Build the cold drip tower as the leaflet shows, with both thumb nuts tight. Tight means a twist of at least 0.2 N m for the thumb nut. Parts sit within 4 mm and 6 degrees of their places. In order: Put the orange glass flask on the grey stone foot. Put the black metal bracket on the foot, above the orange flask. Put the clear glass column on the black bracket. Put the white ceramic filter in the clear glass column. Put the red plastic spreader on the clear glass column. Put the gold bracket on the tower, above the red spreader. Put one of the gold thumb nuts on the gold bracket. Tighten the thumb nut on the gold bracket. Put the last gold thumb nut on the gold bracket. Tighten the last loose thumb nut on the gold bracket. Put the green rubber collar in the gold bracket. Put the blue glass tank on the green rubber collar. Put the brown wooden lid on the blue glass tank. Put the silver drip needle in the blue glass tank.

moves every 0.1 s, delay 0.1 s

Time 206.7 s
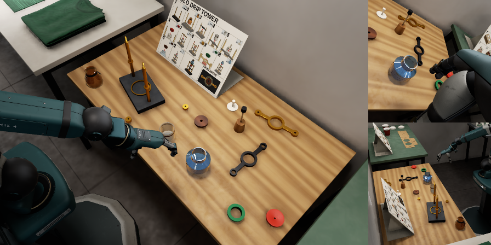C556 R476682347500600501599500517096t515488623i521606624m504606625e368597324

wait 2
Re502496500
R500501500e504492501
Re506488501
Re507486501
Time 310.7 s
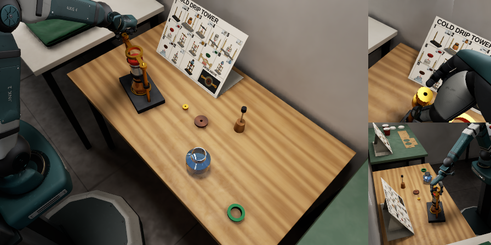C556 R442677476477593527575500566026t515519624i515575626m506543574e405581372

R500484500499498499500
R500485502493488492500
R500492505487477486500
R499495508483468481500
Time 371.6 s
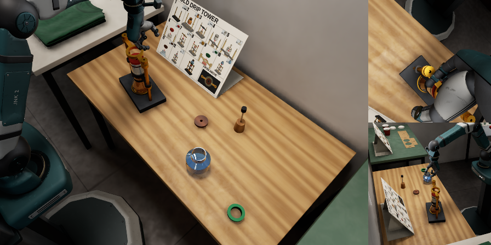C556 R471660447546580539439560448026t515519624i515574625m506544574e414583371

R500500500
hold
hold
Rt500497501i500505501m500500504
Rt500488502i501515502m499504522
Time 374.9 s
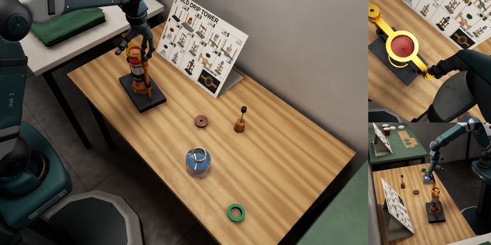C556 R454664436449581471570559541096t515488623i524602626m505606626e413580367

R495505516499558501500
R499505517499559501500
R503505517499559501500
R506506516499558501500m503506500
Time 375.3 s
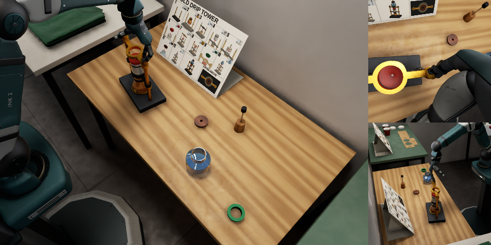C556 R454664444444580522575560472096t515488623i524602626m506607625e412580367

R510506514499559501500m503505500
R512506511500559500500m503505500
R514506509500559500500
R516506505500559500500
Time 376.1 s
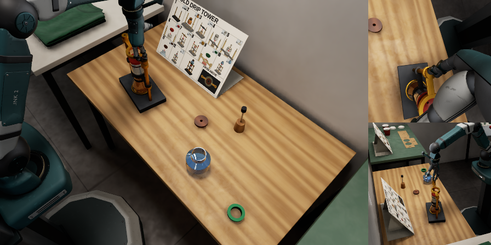C556 R466664450518581556475559423096t515488623i524602626m508607626e414583372

hold
R501505501
Rm500505500
hold
R501503502m499505500
R501499502
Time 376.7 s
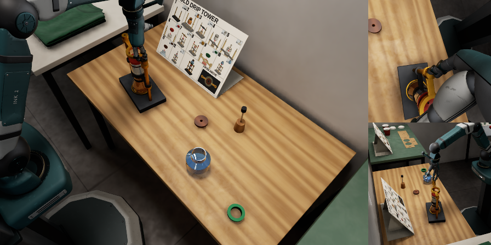C556 R466664450518581556475559423096t515488623i524602626m507606625e414583372

R501495502502497499500
R497494502502487499500
R493496501501473500500m500498500
R488498500500457500500m500496500
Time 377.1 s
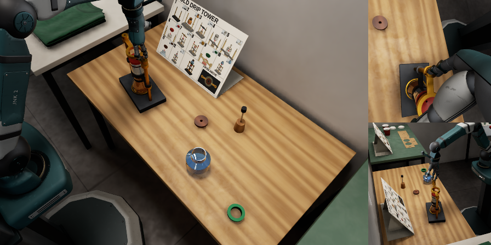C556 R465662451510580559487560421096t515488623i524602626m506611625e413582371

R485499498500446500500m500496500
R485500495500442500500
R487500492500442500500
R489500489500442500500
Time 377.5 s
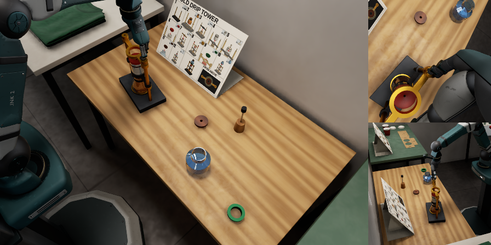C556 R457662449464580548547560436096t515488623i524602626m506607625e412581369

R491500486500441500500
R494500484500441500500
R498500484500441500500
R501500484500441500500
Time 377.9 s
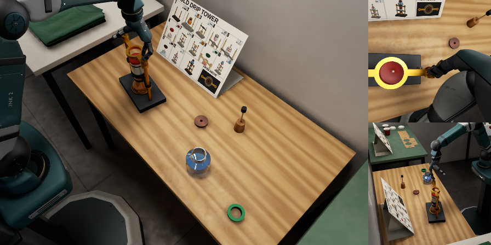C556 R453662441440580503580560496096t515487623i524602626m506607625e412580367

R505500484500442500500
R509500485500441500500
R511500488500441500500
R513500491500441500500
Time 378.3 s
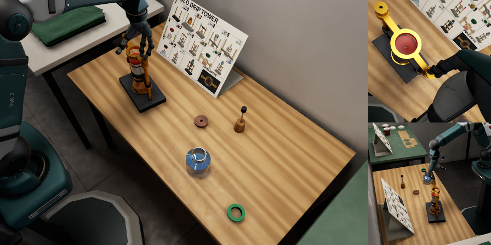C556 R456662433460580455553560560096t515487623i524602626m506607625e413580367

R515500494500441500500
R517500497500441500500
R517500501499442500500
R515500505499442500500
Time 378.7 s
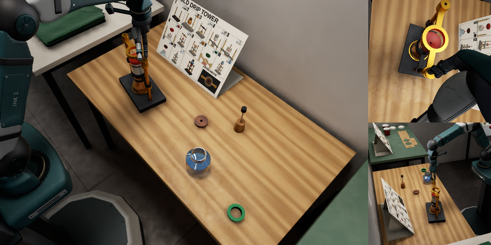C556 R465662430510580441487560579096t515487623i524602626m506607625e415582369

R514500508500441500500
R512500511500441500500
R509500513500441500500
R506500515500442500500
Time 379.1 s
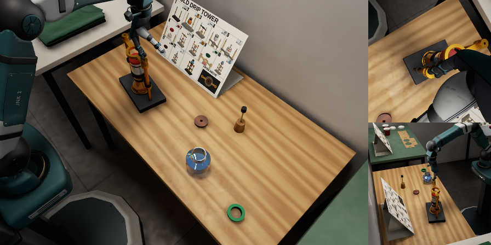C556 R472662435552580470431560540096t515487623i524602626m506607625e416584372

R503500516500441500500
R499500516500441500500
R496501515500445500500
R495503511500457500500
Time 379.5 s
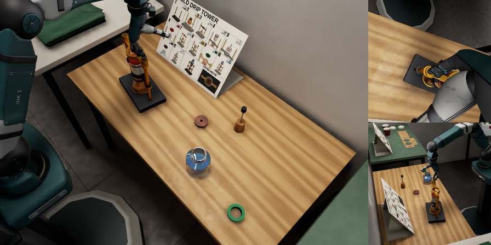C556 R473662444556580521425560472096t515487623i524602626m506607625e415584373

R495505507500471500500
R497507503500486500500
R501507499500503500500
R505505493500529500500
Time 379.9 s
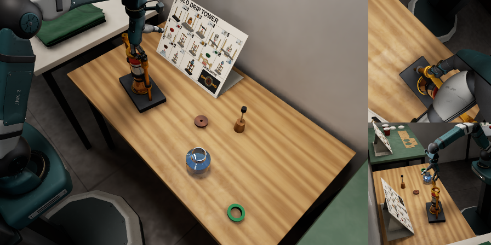C556 R471664447545580539440560447096t515487623i524602626m506606625e415584373

R508504488500550500500
R506504486500558500500
R502504484501560499500
R499503483501560499500m501504500
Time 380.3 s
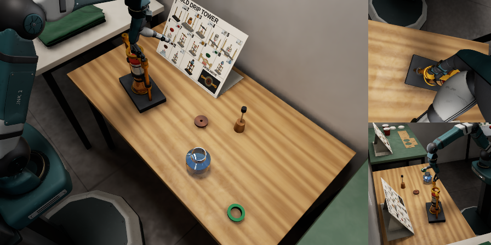C556 R473665441560580500420560499096t515487623i524602626m506604625e416585373

R496503484500560500500
R493503486500559500500m501505500
R490504488500559500500m501505500
R487504490500560500500m501506500
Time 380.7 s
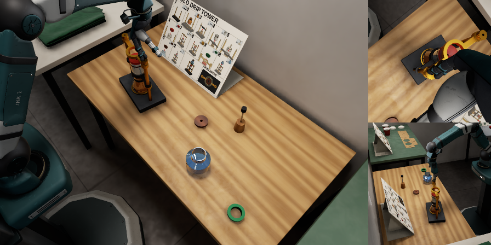C556 R469665433539580454449560562096t515487623i524602626m506604625e416584372

R485503493499560501500
R484503497499560501500m501507500
R483504501499560501500m501507500
R484504504499560501500
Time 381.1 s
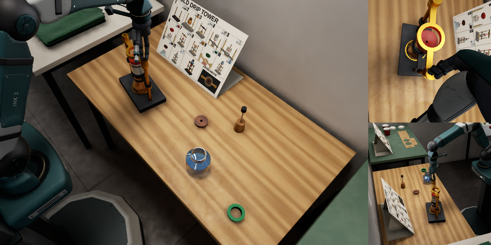C556 R461665431489581442516559579096t515487623i524602626m506605625e415582369

R485504507499559501500m502507500
R488504511499559502500m502507500
R490505514499560502500
R493505515499560502500m503507499
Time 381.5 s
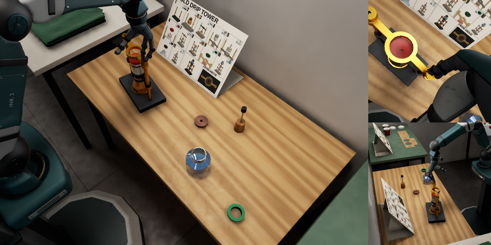C556 R454664436448581473571559538096t515487623i524602626m505606626e413580367

R496505516498559502500m504507499
R500506517499559502500
R504506517499559501500m504506499
R507506516499559501500
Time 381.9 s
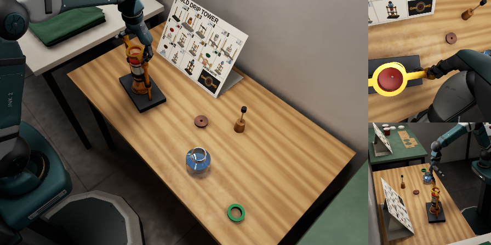C556 R454664444445580524574560469096t515487623i524602626m505607625e412580367

R510507515499559501500
R513506512500559500500
R515506508501559499500m503505500
R516506505501559499500m503504500
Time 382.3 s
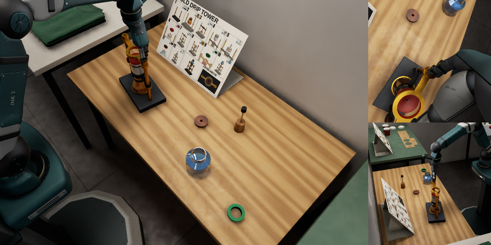C556 R460664450483580557522560423096t515487623i524602626m507608625e412581369

R515506502501552499500
R510506501501530499500m502504500
R505506501501510499500
Rm501504500
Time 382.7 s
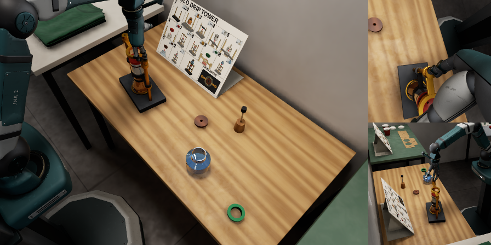C556 R466664450517581556476559423096t515487623i524602626m508607625e414583372

Rm501504500
R502505502502501499500
Rm501504500
hold
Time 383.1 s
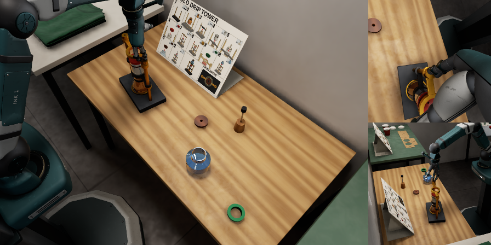C556 R466664450518581556475559423096t515487623i524602626m507607625e414583372

hold
R502502502m500504500
R502498501
R500496502501493499500m500503500
R496495501501482499500m500501499
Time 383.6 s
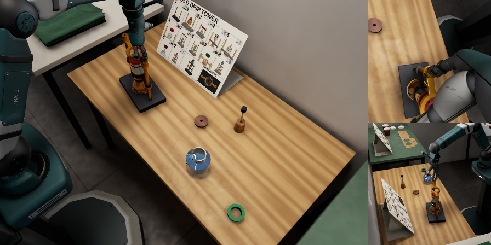C556 R466664451517580557476559423096t515487623i524602626m507610625e414583372

R491496501501467500500m500497500
R487498499501452500500m499496500
R485500497500444500500
R485500493500442500500
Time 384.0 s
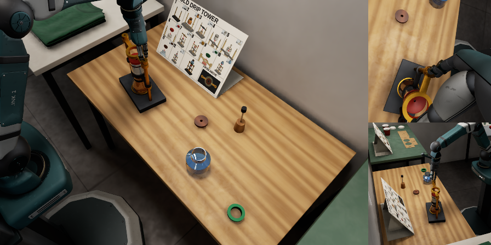C556 R460662451483580558522560423096t515487623i524602626m507607625e412581370

R487500490500441500500
R490500488500441500500
R492500486500441500500
R496500484500441500500
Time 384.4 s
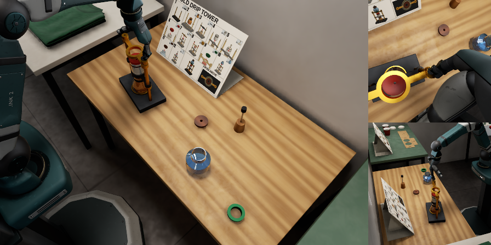C556 R454662445445580524573560468096t515487623i524602626m506607625e412580367

R499500483500441500500
R503500484500442500500
R507500485500441500500
R510500487500441500500
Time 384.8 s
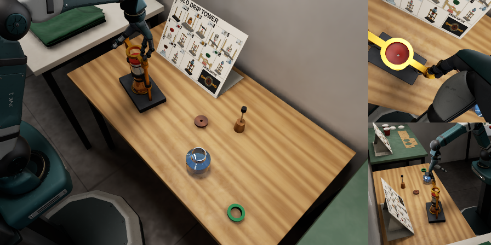C556 R454662436447580472571560537096t515487623i524602626m506606625e413580366

R512500489500441500500
R514500492500442500500
R515500495500442500500
R516500499499441500500
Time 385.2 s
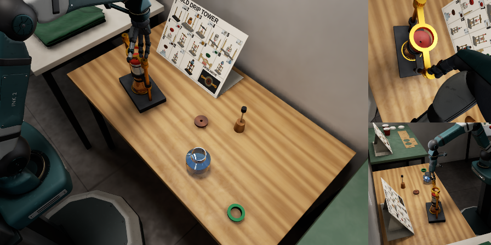C556 R461662430488580441516560579096t515487623i524602626m506606625e415581368

R516500503499441500500
R515501506500441500500
R514500509500441500500
R511500512500441500500
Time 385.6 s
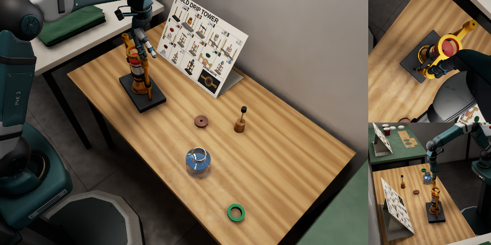C556 R470663433539580454449560561096t515487623i524602626m506606625e416583371

R508500514500441500500
R505500515500442500500
R501500516500442500500
R497500516500441500500
